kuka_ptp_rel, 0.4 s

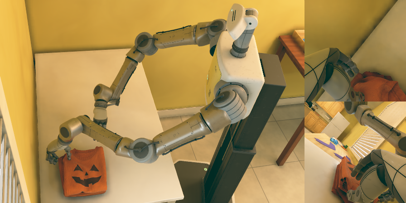R joints 62 25 -104 63 20 37 37, 606 96 868, 3 57 -82, -10 82 56, 32, tips 15 26 134, 24 75 135, 7 75 135, -11 76 132. L joints 49 24 -45 58 35 -69 35, 767 229 853, -28 6 -96, -96 -2 27, 48, tips 13 -18 134, 25 -82 136, 6 -81 135, -11 -83 132. Torso joints 842. Base. Camera 473 1230 2365, -6 -69 -72, -99 -5 12

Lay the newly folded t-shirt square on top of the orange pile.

R: GRIP(32.2)
L: PTP_REL {A1 0.15, A2 0.03, A3 0.08, A4 0.09, A5 0.07, A6 -0.22, A7 -0.03}
L: GRIP(49.3)
L: SET_thumb({thumb_x 0.3, thumb_y -1.1, thumb_z 0.1})
